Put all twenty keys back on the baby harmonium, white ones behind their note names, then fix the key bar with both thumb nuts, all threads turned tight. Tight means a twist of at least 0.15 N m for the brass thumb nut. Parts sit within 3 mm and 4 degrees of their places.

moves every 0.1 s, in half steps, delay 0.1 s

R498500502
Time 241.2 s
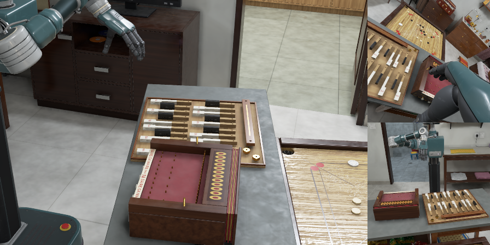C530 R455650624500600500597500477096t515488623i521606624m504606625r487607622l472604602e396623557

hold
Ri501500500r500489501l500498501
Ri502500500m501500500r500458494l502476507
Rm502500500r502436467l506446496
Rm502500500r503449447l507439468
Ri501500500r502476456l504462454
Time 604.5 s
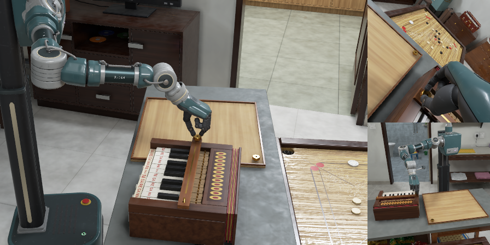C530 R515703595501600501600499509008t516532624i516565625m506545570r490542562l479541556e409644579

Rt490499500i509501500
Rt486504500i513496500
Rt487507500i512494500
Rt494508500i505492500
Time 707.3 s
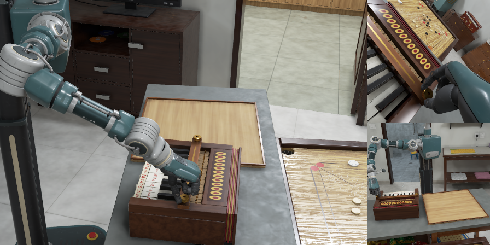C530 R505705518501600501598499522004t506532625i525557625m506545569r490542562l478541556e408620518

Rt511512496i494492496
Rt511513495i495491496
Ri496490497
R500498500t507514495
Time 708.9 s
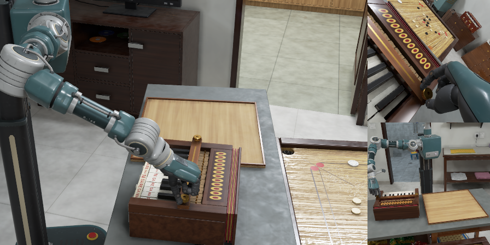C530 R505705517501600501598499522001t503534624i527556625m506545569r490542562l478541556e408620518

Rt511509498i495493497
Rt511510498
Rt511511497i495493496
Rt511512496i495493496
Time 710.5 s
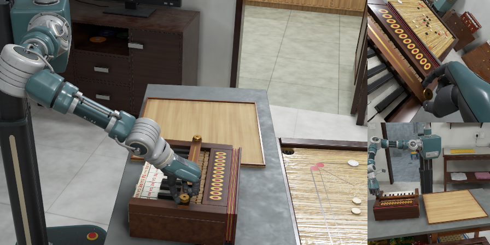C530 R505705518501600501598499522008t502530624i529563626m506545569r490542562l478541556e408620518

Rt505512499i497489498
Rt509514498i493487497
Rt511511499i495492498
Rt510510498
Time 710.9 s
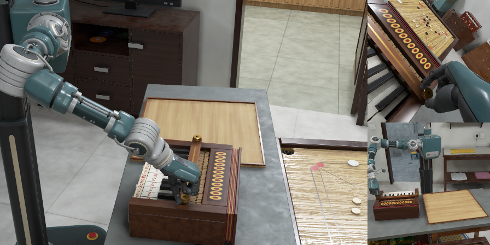C530 R505705517501600501598499522002t504534625i526556625m506545569r490542562l478541556e408620518

Rt511510498i496493497
Rt511510497i495493497
Rt511511496i495493496
Rt511512496i495492496
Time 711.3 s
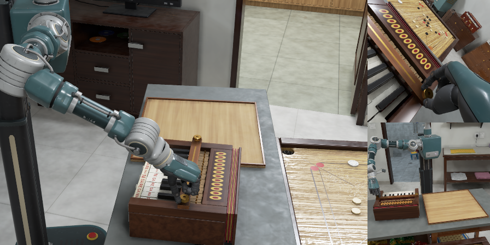C530 R505705518501600501598499522005t509531625i523558626m506545569r490542562l478541556e408620518

Rt510513495i495492496
hold
Rt507514495
Rt501500499i497502500
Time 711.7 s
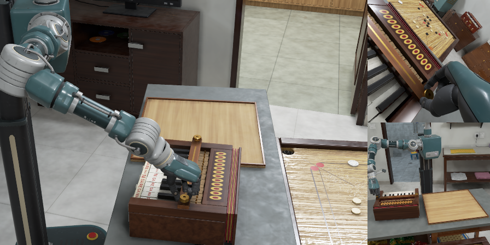C530 R505705518501600501598499522006t517532624i517561625m506545569r490542562l478541556e409620518

Rt500496500i498505501
Rt499495500i498506500
Rt496496500i502504500
Rt490499500i508501500
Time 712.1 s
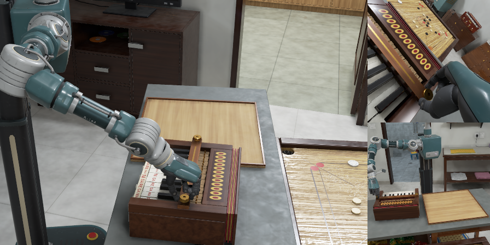C530 R506705518501600501598498522014t517527624i516566626m506545569r490542562l478541556e409620518

Rt485504500i512496500
Rt486507500i513493500
Rt493508500i507492500
Rt502510499i499491498
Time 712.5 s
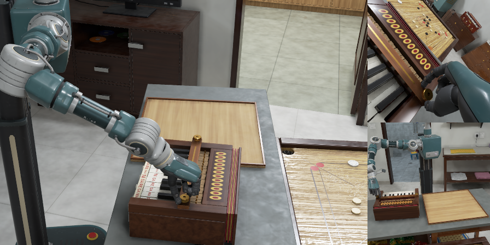C530 R505705518501600501598499522006t501531624i530561626m506545569r490542562l478541556e408620518

Rt509513498i494488496
Rt510514498i493488496
Rt511510499i496493498
Ri495493497
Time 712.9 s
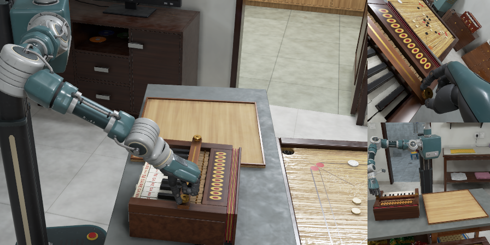C530 R505705517501600501598499522001t504534625i526556625m506545569r490542562l478541556e408620518

Rt511510497
Rt511511497i495493497
Rt512512496i495493497
Ri494492497
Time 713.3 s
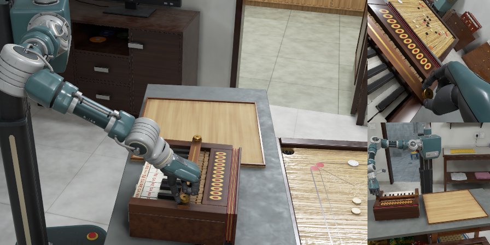C530 R505705518501600501598499522006t509531625i522558625m506545569r490542562l478541556e408620518

Rt510514495
Rt508514495i497490496
Rt506514495
Rt501498499i498504500
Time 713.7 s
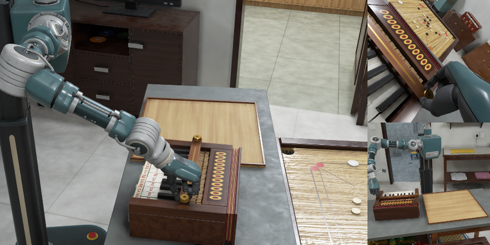C530 R506705518501600501598499522006t518531624i516561625m506545569r490542562l478541556e409620518

Rt499495499i498506500
Rt497495500i500506500
Rt492498500i505503500
Rt487502500i511498500
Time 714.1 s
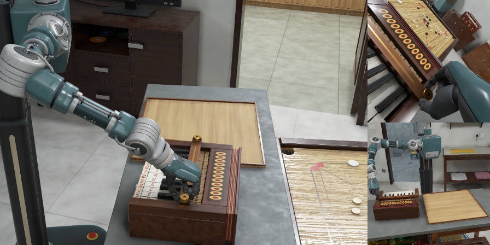C530 R506705518501600501598498522014t515527624i517567625m506545569r490542562l478541556e408620518

Rt485506500i513494500
Rt490508500i510493500
Rt498509500i502492499
Rt507512499i496489498
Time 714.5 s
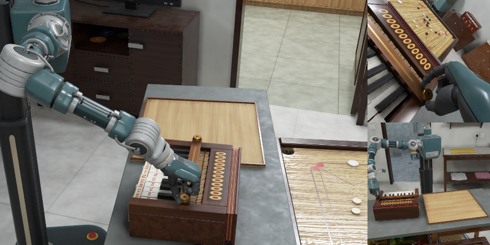C530 R505705518501600501598499522005t501532624i530560625m506545569r490542562l478541556e408620518

Rt510514498i493487497
Rt511510499i495492498
Rt511510498
Ri496493497
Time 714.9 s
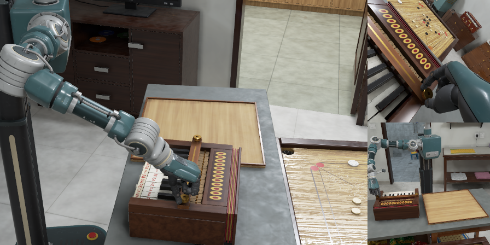C530 R505705518501600501598499522003t504533625i525556626m506545569r490542562l478541556e408620518

Rt511511496i496493496
Rt511512496i495493496
Rt511512496i494492496
Rt511513496
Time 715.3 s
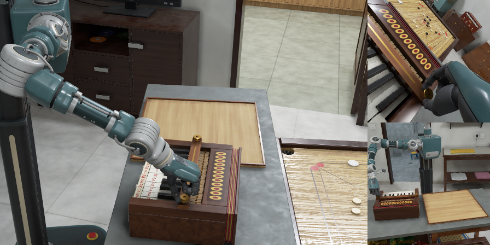C530 R505705518501600501598499522006t510531625i521559625m506545569r490542562l478541556e408620518

Ri496490496
Rt507514495i499490497
Rt501499499i498503500
Rt499496499i498506500
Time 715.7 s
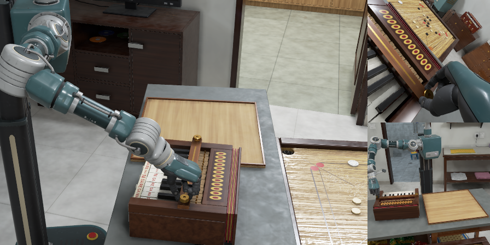C530 R506705518501600501598499522007t519531624i516562625m506545569r490542562l478541556e409620518

Rt498495500
Rt494497500i503504500
Rt489500500i509500500
Rt485505500i514496500
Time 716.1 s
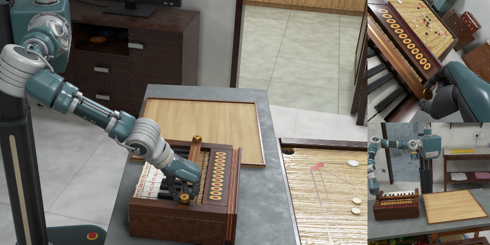C530 R506705517501600501598498522014t512527624i519567625m506545569r490542562l478541556e408620518

Rt487507500i512493500
Rt494509500i505492500
Rt504511499i498490498
Rt510514498i494487497
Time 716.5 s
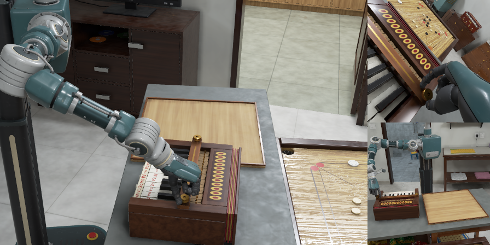C530 R505705517501600501598499522003t501533624i529558625m506545569r490542562l478541556e408620518

Rt512511499i494491498
Ri495493498
Rt510510498i495493497
Rt511510497
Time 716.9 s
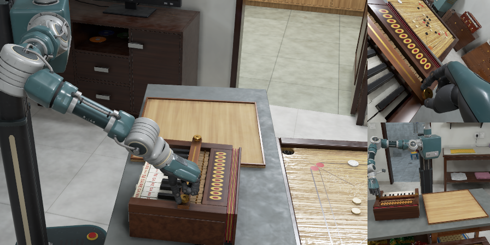C530 R505705518501600501598499522003t505533625i525557626m506545569r490542562l478541556e408620518

Rt511511496i495493496
Rt511512496i495492496
Rt510513495i495492496
Rt509514495i496490496
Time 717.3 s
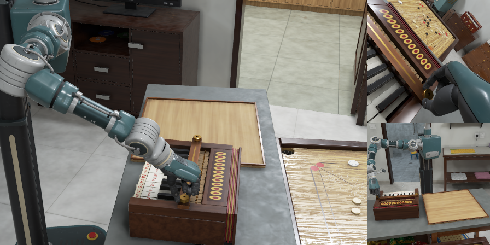C530 R505705518501600501598499522007t512531625i520560625m506545569r490542562l478541556e409620518

Rt507514495
Rt502500499i497502500
Rt500497500i498504501
Rt500495500i499506501
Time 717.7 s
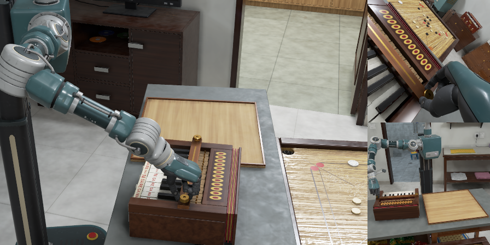C530 R506705518501600501598499522009t517530624i515563626m506545569r490542562l478541556e409620518

R498498500t497497500i501504500
Rt492499500i507502500
Rt486503500i512497500
Rt485507500i513494500
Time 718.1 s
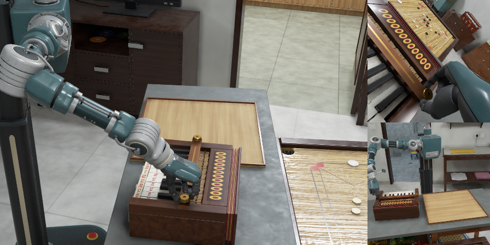C530 R505705518501600501598499522013t510527624i522566626m506545569r490542562l478541556e408620518

Rt491508499i508493499
Rt500510499i501491498
Rt508513498i495488497
Rt510514498i493488497
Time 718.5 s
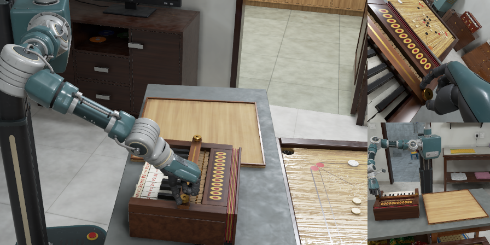C530 R505705517501600501598499522002t502534624i528556624m506545569r490542562l478541556e408620518

Rt511510499i495493498
hold
Rt511510498i496494497
Rt511511497i495493497
